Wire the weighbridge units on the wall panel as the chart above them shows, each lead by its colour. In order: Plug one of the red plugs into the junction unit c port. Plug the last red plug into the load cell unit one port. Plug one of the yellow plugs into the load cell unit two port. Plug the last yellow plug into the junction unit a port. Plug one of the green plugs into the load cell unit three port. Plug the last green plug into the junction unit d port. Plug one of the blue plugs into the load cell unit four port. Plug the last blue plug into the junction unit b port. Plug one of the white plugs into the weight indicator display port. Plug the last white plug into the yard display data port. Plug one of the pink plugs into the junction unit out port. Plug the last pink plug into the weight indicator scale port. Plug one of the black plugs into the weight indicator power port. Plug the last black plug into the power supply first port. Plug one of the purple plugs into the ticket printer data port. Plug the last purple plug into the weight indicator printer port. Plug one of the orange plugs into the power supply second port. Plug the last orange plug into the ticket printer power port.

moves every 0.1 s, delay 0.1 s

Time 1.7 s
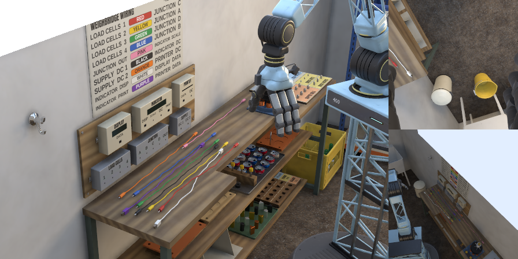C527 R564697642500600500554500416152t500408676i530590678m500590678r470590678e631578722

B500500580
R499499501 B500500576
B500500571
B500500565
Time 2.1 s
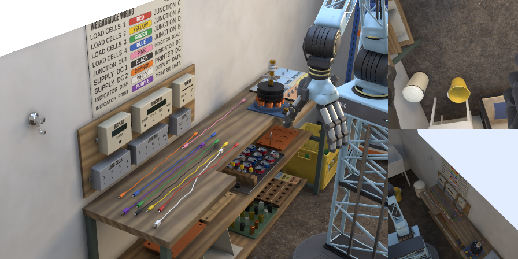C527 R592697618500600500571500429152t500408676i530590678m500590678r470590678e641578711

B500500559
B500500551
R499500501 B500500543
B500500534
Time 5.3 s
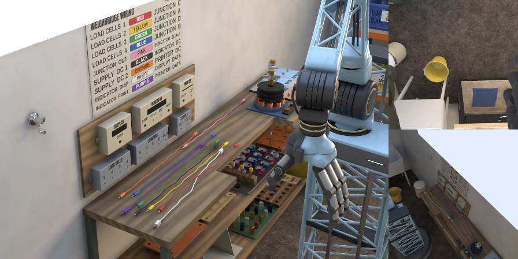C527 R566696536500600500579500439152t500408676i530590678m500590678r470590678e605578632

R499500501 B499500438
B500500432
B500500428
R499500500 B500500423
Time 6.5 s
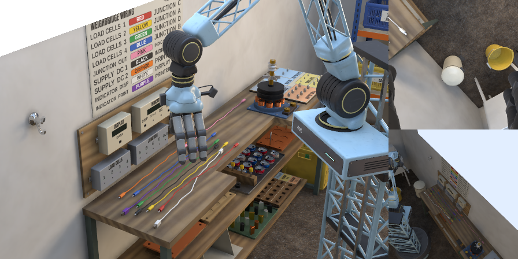C527 R491697609500600500528500404152t500408676i530590678m500590678r470590678e580578663

B500500432
B500500438
B500500446
R500500499 B500500453
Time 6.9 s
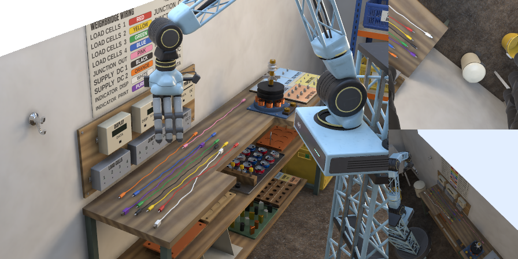C527 R479697638500600500510500400152t500408676i530590678m500590678r470590678e576578675

B500500462
B500500470
R501500499 B500500479
B500500488
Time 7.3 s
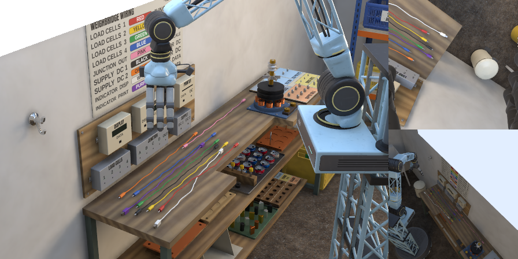C527 R475697655500600500500500400152t500408676i530590678m500590678r470590678e575578682

R501500498
hold
hold
hold
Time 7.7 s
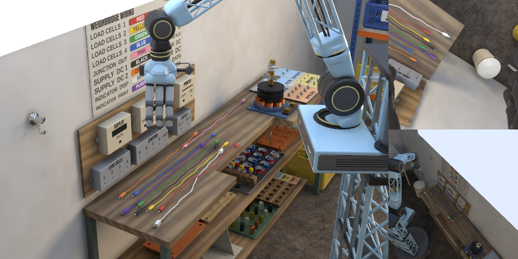C527 R475697656500600500498500400152t500408676i530590678m500590678r470590678e575578683

hold
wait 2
R500501500e497495500
Re495492500
Re494489500
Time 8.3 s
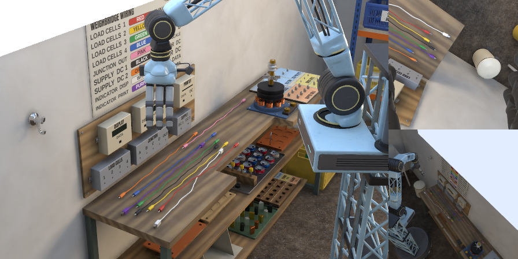C527 R475697656500600500498500400152t500408676i530590678m500590678r470590678e575577683

Re494488500
Re493486499
Re492485499
Re491484499
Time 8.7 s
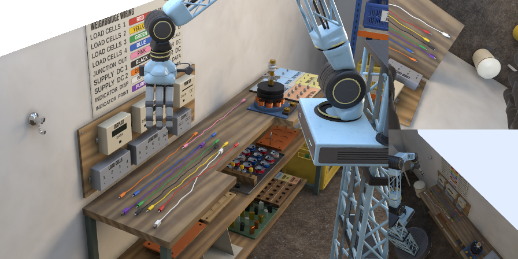C527 R475697656500600500498500400152t500408676i530590678m500590678r470590678e572572683

Re490483500
Re489483500
Re490483500
R501500500e490483499
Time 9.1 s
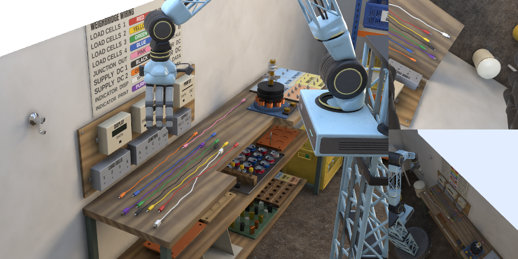C527 R475697656500600500498500400152t500408676i530590678m500590678r470590678e568566683

Re489483499
Re489483499
Re489484499
R501500501e490486499
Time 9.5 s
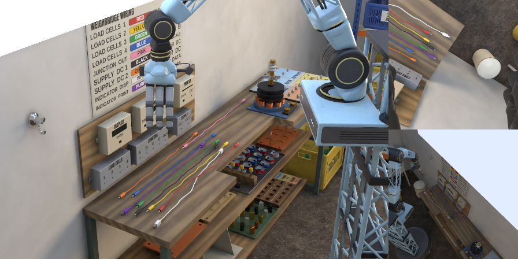C527 R475697656500600500498500400152t500408676i530590678m500590678r470590678e564559682

Re491487499
R500499500e493490499
R500499500e494492499
Re496494500
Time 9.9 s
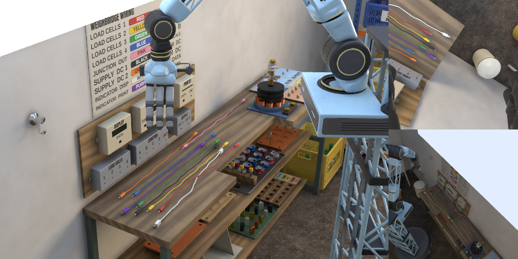C527 R475697656500600500498500400152t500408676i530590678m500590678r470590678e560554682

hold
hold
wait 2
Ri500501500r500501500
Ri500507497r500507497
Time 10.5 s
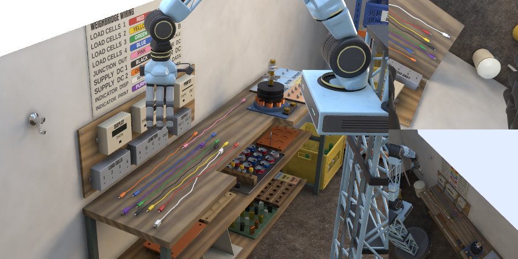C527 R475697656500600500498500400152t500408676i530590678m500590678r470590678e559553682

Ri500517491r500517491
Ri500524487r500524487
Ri500522487r500522487
Ri500517488r500517488
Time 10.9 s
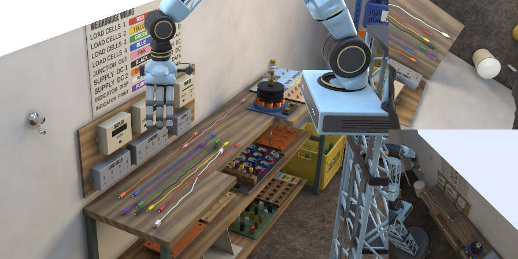C527 R475697656500600500498500400152t500407676i530610668m500590678r470610668e559553682

hold
Ri500505495r500505495
Ri500505496r500505496
R501500501500501500500t500501500i500505495r500505495
R504503507500505500500t500504501i500505496m500494502r500505496
R508507513500509500500t500501500i500504496m500499500r500504496
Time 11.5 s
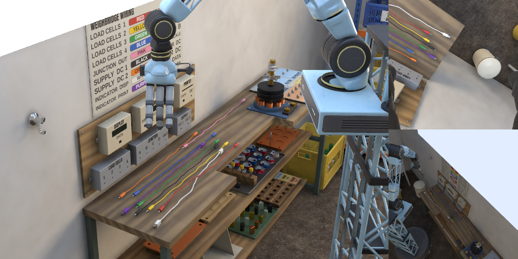C527 R475697656500600500497500400152t500408676i530620661m500590678r470620661e559552682

R513511521500514500500t500502500i500504496m500498500r500504496
R516513526500518500500t500509503i500501499m500486504r500501499
R517515529500520500500t500501499i500504496m500500499r500504496
R517515529500520500500t500502499m500499499
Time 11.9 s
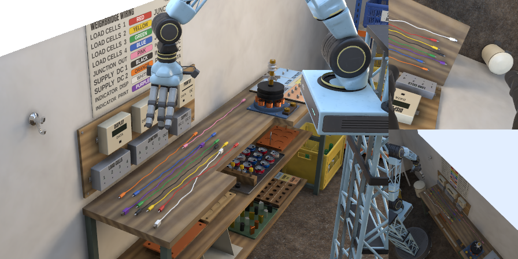C527 R481702665499600500476500403145t500413677i530620661m500582681r470620661e560552683

R517515529500520499500t500501498m500502497
R518515529500520499500t500503499
R518515529500520500500t500504499m500497499
R518515530501520500500t500504500m500496500
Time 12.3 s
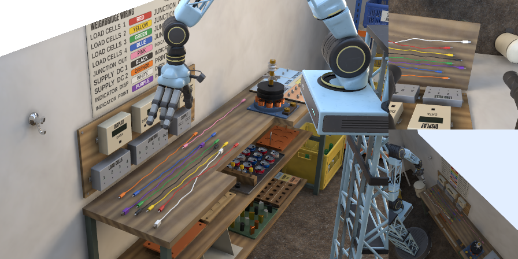C527 R487708677500600499450500413143t500416676i530620661m500582678r470620661e561551685

R517515529501520500500t500504500m500495500
R517515529500520500500t500503500m500495500
R518515529500520500500t500503500m500495500
R518515529500520500500t500504500m500495500
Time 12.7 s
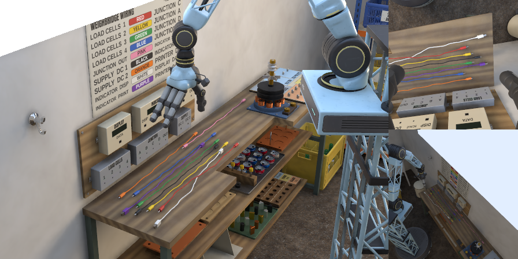C527 R494714689500600500428499431133t500420676i530620661m500576678r470620661e561551687

R518515529501520500500t500503500m500495500
R517515529501520499500t500504500m500495500
R517515529500520499500t500506500m500495500
R518516529500520500500t500504500m500495500
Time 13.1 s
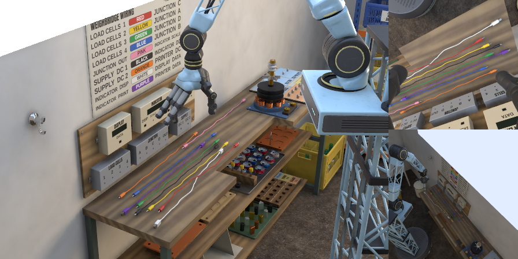C527 R501720700500600500411500454123t500424676i530620661m500571678r470620661e559552690

R518515529500520500500t500506500m500495500
R518515529501520500500t500508500m500495500
R518515529501520500500t500508500m500495500
R517516529500520500500t500505501i500503497m500487501r500503497
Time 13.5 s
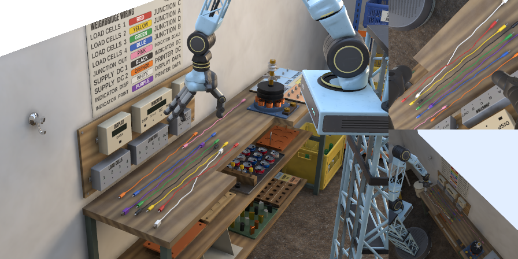C527 R508727712500600500402500482110t500431676i530620661m500565678r470620661e557554695

R517515529500520500500t500497500i500505496m500499500r500505496
R518515529500520500500t500499500m500498500
R518515529501520500500t500503499m500498499
R517515529501520500500t500508499
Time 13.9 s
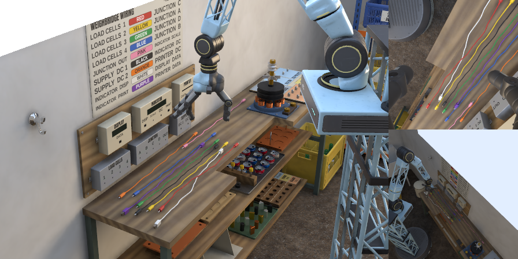C527 R515733724500600499401500510104t500432677i530622660m500560678r470622660e553557702

R517516529500520500500t500511499m500495500
R518515528500520500500t500506500m500494501
R518515529500520500500t500507500m500495500
R518515528501520500500t500508500m500495500
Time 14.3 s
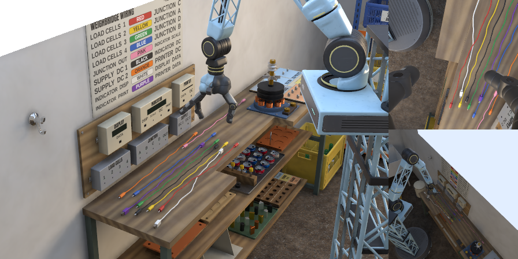C527 R522739736500600500407500538089t500441676i530623659m500554678r470623659e551561711

R517516529500520500500t500504500m500498500
R517516529500520500500t500506500i500499500m500485499r500499500
R518515529499520501500t500501500i500502498m500498500r500502498
R518515528499520502500t500504500m500497499
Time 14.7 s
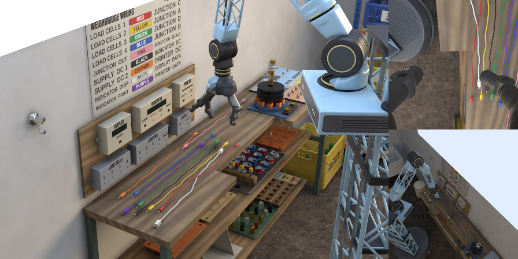C527 R529746748500600499422500562075t500447676i530621660m500545678r470621660e550566722

R518515528498520503500t500505499m500499495e513511544
R517514528497519504500t500507495m500496492e517511546
R515513525497517505500t500505496m500496492e524510547
R514511522497515505500t500505493m500498495e529510547
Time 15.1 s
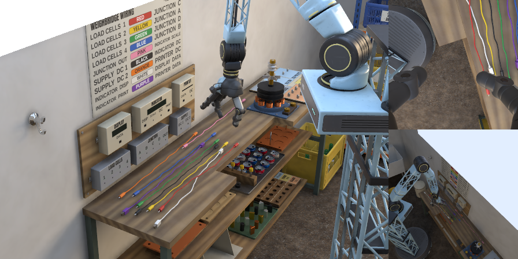C527 R536752759495600497442500581065t500453674i530622659m500541672r470622659e554570739

R513510520496514505500t500505492m500497494e533510546
R511509519496513506500t500505492e536510545
R511510517496512506500t500505496m500497499e539512544
R511509515497511505500t500498502m500499499
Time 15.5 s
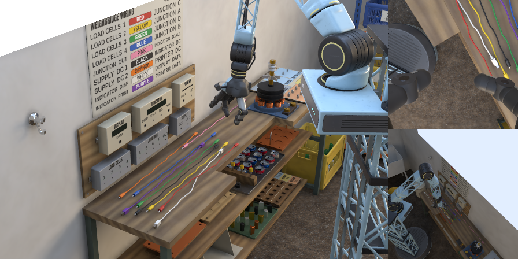C527 R540756767487599493458501591055t500459665i530622659m500538665r470622659e565574757

R510508515497511505500t500500498m500498497
R509507514497511505500t500503496m500499500
R509507515496512505500t500508498i500499500m500488496r500499500
R509507514496513505500t500500498i500503498m500499497r500503498
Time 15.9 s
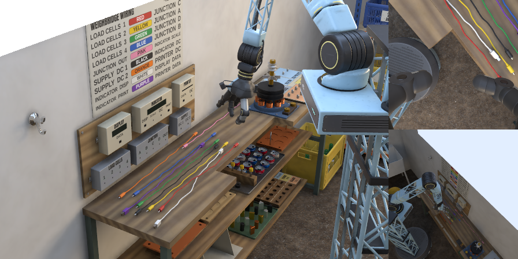C527 R544760773480598492473503596051t500462662i530622659m500536664r470622659e582579773

R509508514497514504500t500502496m500499496
R510508515497516504500m500502498
R510508516496518504500t500502498m500498499
R510508515496520503500t500502502i500500499m500490496r500500499
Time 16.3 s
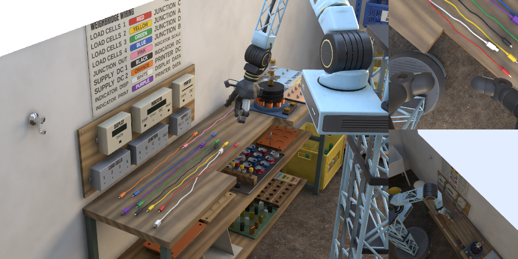C527 R548763779473596492493507600045t500465658i530623659m500532660r470623659e601586786

R509508514496520503500t500498501i500501498m500498500r500501498
R508507513497520502500t500502499
R508506513497520501500
R506506511497520500500t500503499m500500501
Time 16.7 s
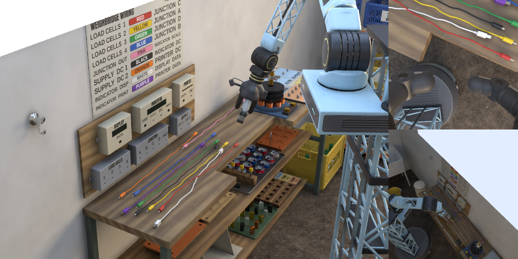C527 R551766785469595495521512597040t500465659i530619662m500529660r470619662e623597795

R505506510496520500500t500502499m500498499
R506506509496520500500t500505498i500503497m500493497r500503497
R506505510497520499500t500502500i500505495m500499500r500505495
R505505509497519499500t500501500m500499500e522517505
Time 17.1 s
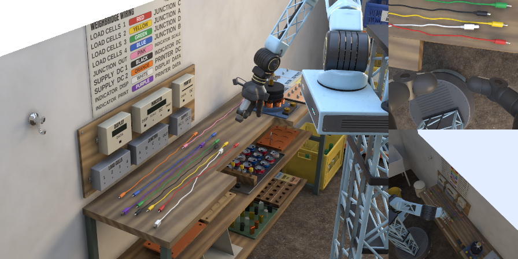C527 R554768789468595499547517586034t500469657i530618662m500526659r470618662e636605799

R504504509497519499500t500504499i500504497m500495499r500504497e509508502
R505505508497520499500t500502501i500506494m500500501r500506494e499502501
R505505508497520498500t500502500i500505496m500497500r500505496e495500501
R506505509497520498500t500505499i500499500m500494498r500499500e501504502
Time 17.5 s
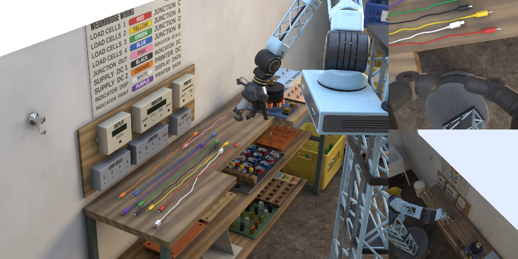C527 R556770793470595503570520569030t500471657i530622660m500524659r470622660e641609800

R506505509497520498500t500501500i500502498m500499500r500502498e498503501
R506504509497520499500t500503499i500499501m500497499r500499501e498502501
R505505508497519499500t500499501i500503497m500503502r500503497e492498500
R505505509497519498500i500502499m500501501e493500501
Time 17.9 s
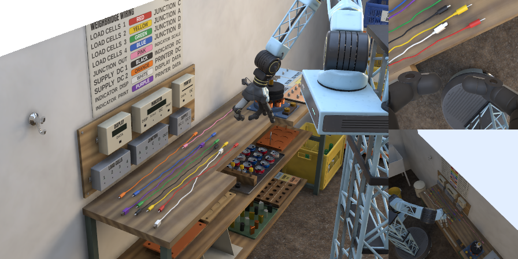C527 R558772797473596507586521546024t500474657i530623658m500521658r470623658e640610800

R505505509497520498500t500500501e499504502
R504505509497520498500t500501500r500501499e497504502
R505506509498520498500r500501500e493503502
R504508509499520498500t500502499
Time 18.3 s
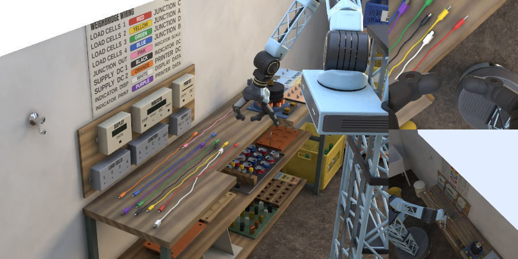C527 R561775801478597509596520519025t500473658i530625657m500522659r470624657e638611801

R503509509500520497500t500503499i500497502m500496499r500497503
R503512509501519496500t500502500i500499500m500499501r500499501
R501514509504519495500t500502499i500499500m500497499
R499519506507516494500t500505498i500496504m500493497r500497503
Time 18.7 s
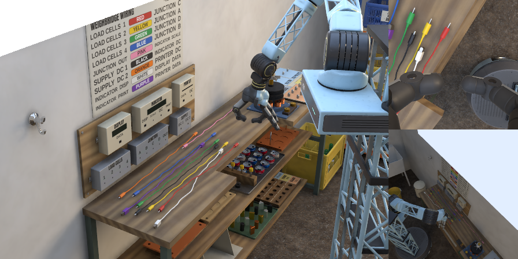C527 R562779805485598514598516492022t500476657i530622658m500520660r470624658e638616803

R497522506511513492500t500499500i500502499m500500501r500500499
R497518505511508493500t500502500i500499501m500496499r500499501e480531510
R496509502t500500501i500503497m500504502r500503498
Rt500500501i500502498
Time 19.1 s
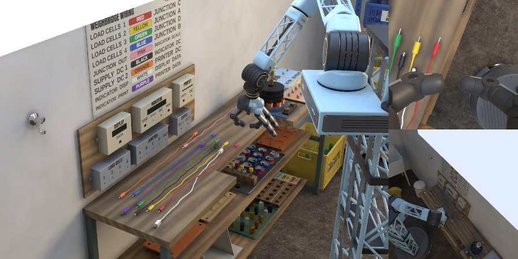C527 R561786807496596526597510478017t500477657i530623659m500518659r470623658e632628807

Rt500500501
hold
R499503500502500499500
R497512500507500495500
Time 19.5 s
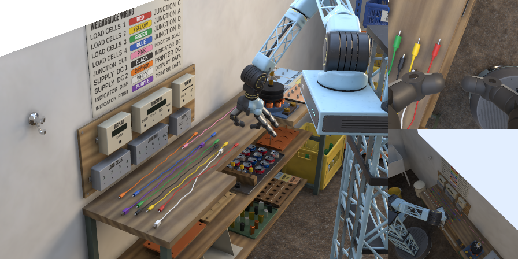C527 R561786807497596529597509478020t500477658i530625657m500520660r470624658e631629808

R493522500513499491500
R489528500516499489500
R488529501517499490500e447545504
R489530505513499493500
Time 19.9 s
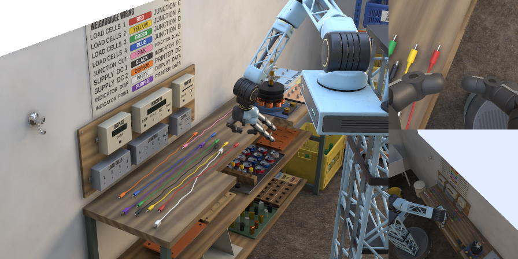C527 R558795808507589544598502480020t500477658i530625657m500520660r470624658e618639810

R488530508508499495500
R488527509504500497500
R489521507
R494511504
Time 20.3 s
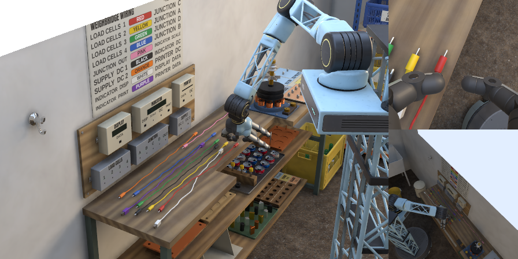C527 R554806811512584553598498480020t500477658i530625657m500520660r470624658e603653809

hold
R500500500
hold
hold
R498502503500498500500
